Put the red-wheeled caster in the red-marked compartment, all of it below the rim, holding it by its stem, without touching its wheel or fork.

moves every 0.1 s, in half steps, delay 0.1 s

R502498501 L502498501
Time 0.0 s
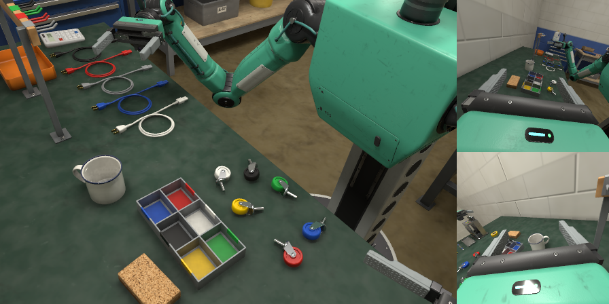C544 R441597429473507404404508527110e506668505 L539596296423506563563497578110e666626283

R504498498505498503500
R509498494512492508500
R517498485518488512500
R528498473523484515500
R537496462529482517500
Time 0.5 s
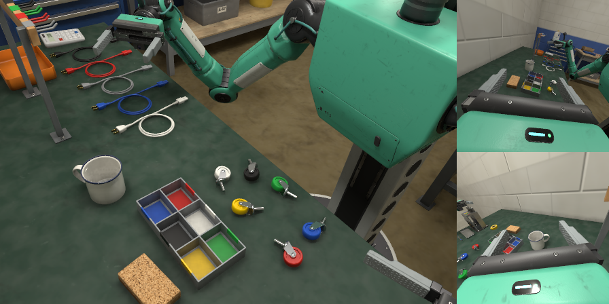C544 R444597427478515404402500522110e503664508 L539596295423506563563497578110e666626283

R543494457531480518500
R549496451529480517500
R556496444528480519500e446448498
R560498442528482519500e443448488
R564500439530482520500e438444481
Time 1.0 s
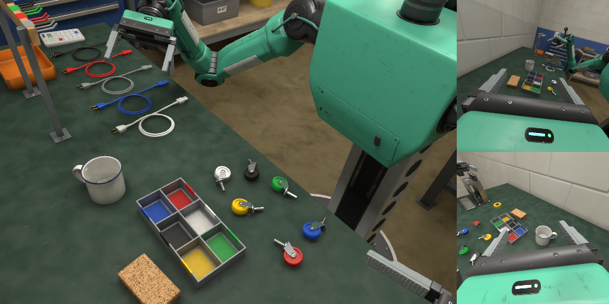C544 R456597414491538408402480502110e491652512 L539596296423506563563497578110e666626283

R568504437529482517500e439444469
R572506435529480517500e438446452
R579510432529480517500e439450433
R583514433528480519500e443456416
R585518434528482519500e448462401
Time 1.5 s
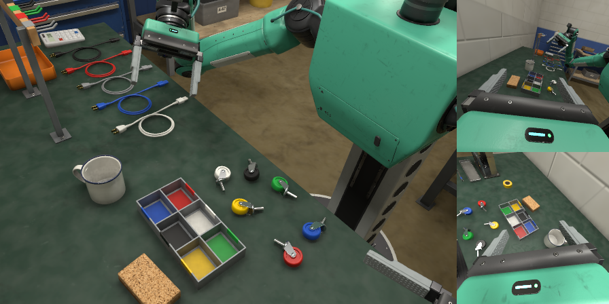C544 R474599396497561421408468479110e475637502 L539596295423506563563497578110e666626283

R588522433529482517489e453466390
R589528434528482516500e463462386
R587530438525482517488e467450401
R586536442525482517500e469434417
R586540447526484515489e475432411
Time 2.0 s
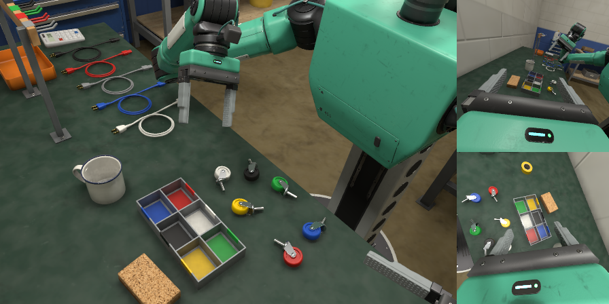C544 R496606379497578438419462456088e463627475 L539596295423506563563497578110e666626283

R585546448524484514500e487440405
R584548450523484513489e495442403
R584554453523484513500e499434403
R582558456523484513490e509446400
R577564460523486513500e520468398
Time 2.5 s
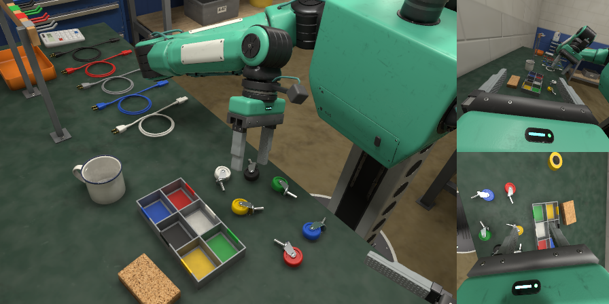C544 R518620365493590456432464437057e460609451 L539596295423506563563497578110e666625283

R574568461522486514500e526468400
R565576464520486513500e534480410
R557584466521486512500
R540576476518488509500
R519558486512490508500
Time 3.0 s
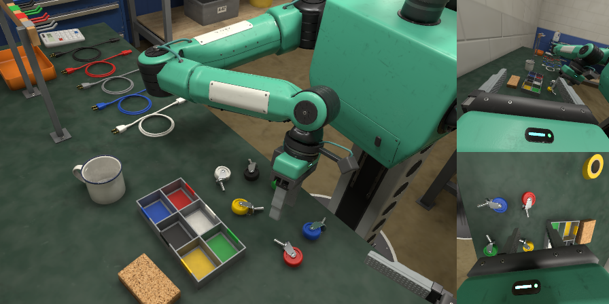C544 R535640355487596474444471422056e467603425 L539596295423506563563497578110e666625283

R505530496505496503500
R500510500502498501500
hold
hold
hold
hold
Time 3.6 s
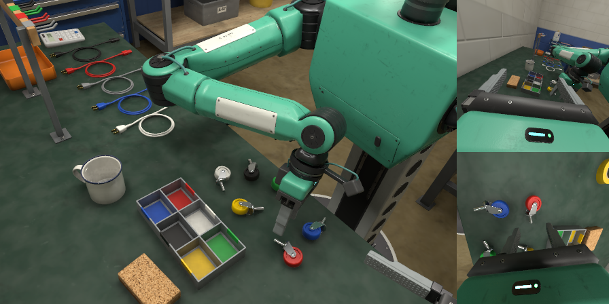C544 R536646353485596477448472419056e470606421 L539596295423506563563497578110e666625283

hold
hold
R501498506
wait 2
R501502503500502500460
R500526500500506500500
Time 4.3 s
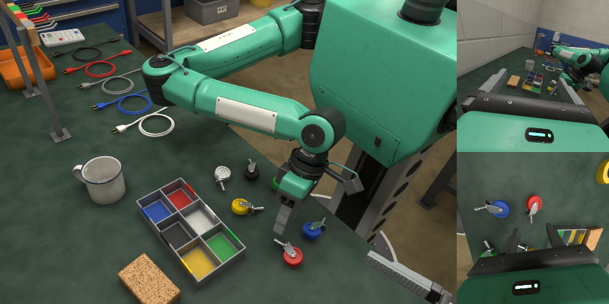C544 R536646354485596477448472419056e470606421 L539596295423506563563497578110e666625283

R499552497500508500500
R497556493500506500500
R494546494
R494534494
R495526497
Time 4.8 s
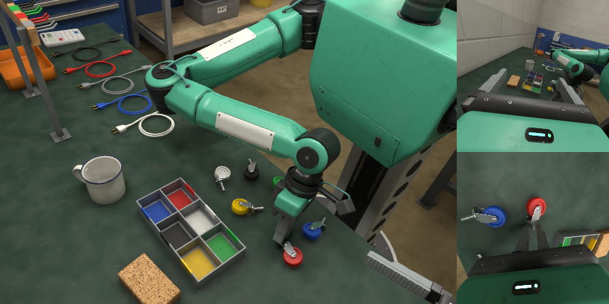C544 R535657352484596478444473422016e471611421 L539596295423506563563497578110e666625283

R497516498
R498512499
hold
hold
R501502503500500500484
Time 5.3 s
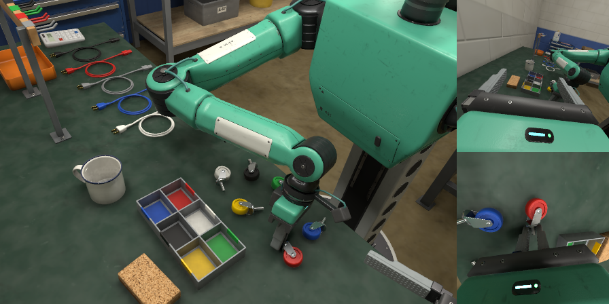C544 R535661351484596478444473422016e471613422 L539596295423506563563497578110e666625283

hold
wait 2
R501500503
hold
hold
R501484503
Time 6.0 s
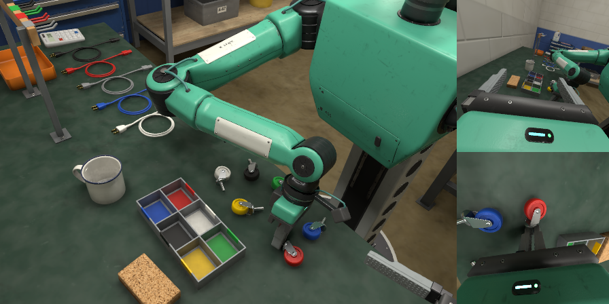C544 R535661351484596478444473422007e471613422 L539596295423506563563497578110e666625283

R501462503
R497428505
R485408512499502502500
R453418527502508504500e470432528
R421444543504512508500e457426558
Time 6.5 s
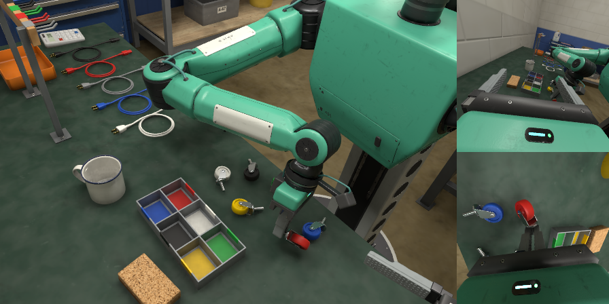C544 R533648352483596478444472422007e470606421 L539596295423506563563497578110e666625283

R402468553506514509500e455444578 L499498504
R397480557506514509500
R396490558506514509500
R396494556506514509500
R395498557507514512500
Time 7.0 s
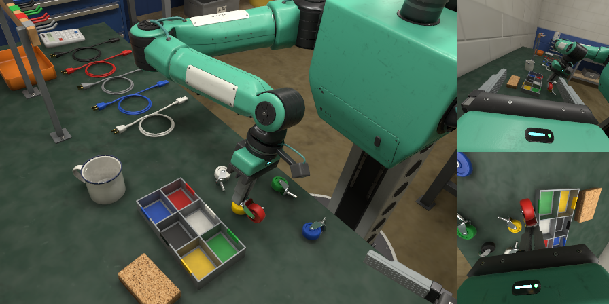C544 R509640365475596485437472428007e460594441 L539596295423506563563497578110e666625283

R395502557507516512500
R397508557505516511500
R401510555506514509500
R424508543504510508500
R451504527502506504500
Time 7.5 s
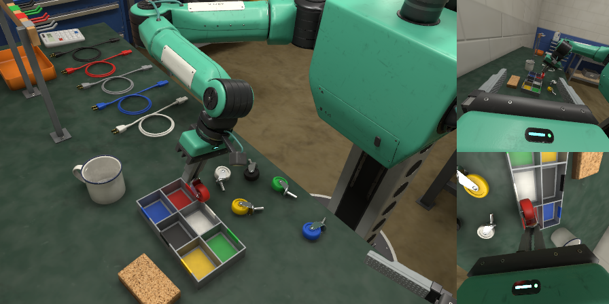C544 R483642379465593494431470435007e456592463 L539596295423506563563497578110e666625283

R479500513501504503500
R494500506
hold
hold
hold
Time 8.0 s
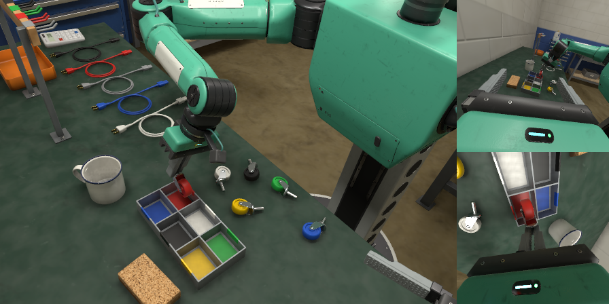C544 R476642382463593496429469437007e456592468 L539596295423506563563497578110e666625283

R504514505507500497500
R507532507513498494500
R508540506513496494500
R505538503509492494500
R503532502506492494500
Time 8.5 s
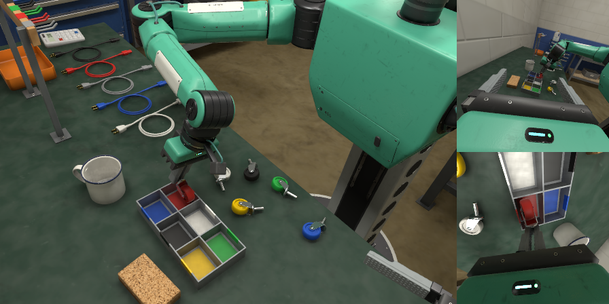C544 R477649382466594503430476433007e456594465 L539596295423506563563497578110e666625283

R501526503504494493500
R500514500
R498506499501502498500
R495504497500508500500
R488506492500512500500
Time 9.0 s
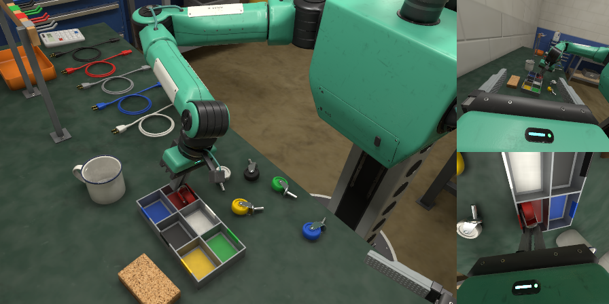C544 R477654382469595505431481431007e456597465 L539596295423506563563497578110e666625283

R485508490498514499500
R487510491498514496500
R492512494490506493500
R498514499485500490500
R501518503482496488500
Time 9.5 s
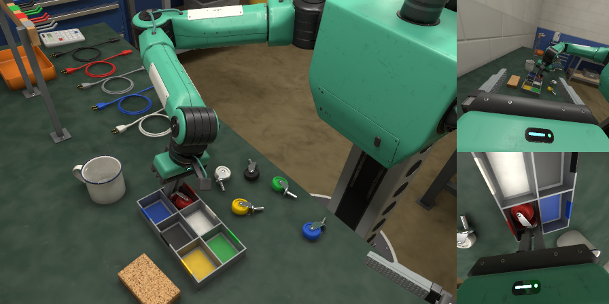C544 R474657380473596503424481438007e456599464 L539596295423506563563497578110e666625283

R499514504484496487500
R499508504489496491500
R501502503
hold
hold
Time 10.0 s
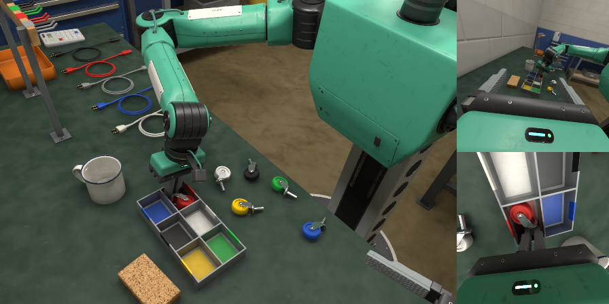C544 R474659380481598494424481438007e457602472 L539596295423506563563497578110e666625283

hold
R501498503500500500510
R501498503500500500506
hold
hold
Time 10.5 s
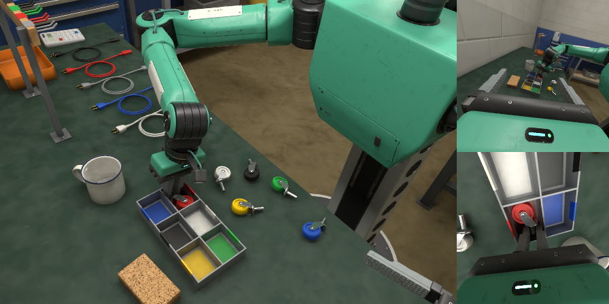C544 R474659380481598494424481438013e457602472 L539596295423506563563497578110e666625283

R501496503
R501488503
R502474504
R504454505
R506436506
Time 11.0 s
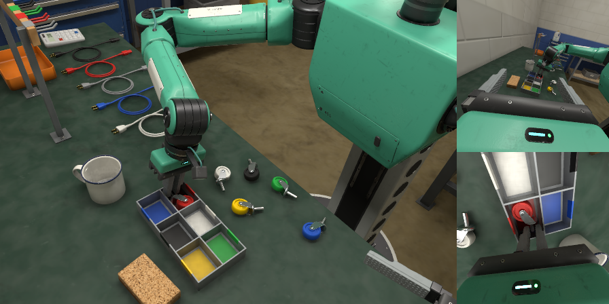C544 R474656380481598494424481438013e456601472 L539596295423506563563497578110e666625283

R511422512
R518412517500500500527e496454507
R522408524e497448508
R527414528500500500540
R526434527500500500540
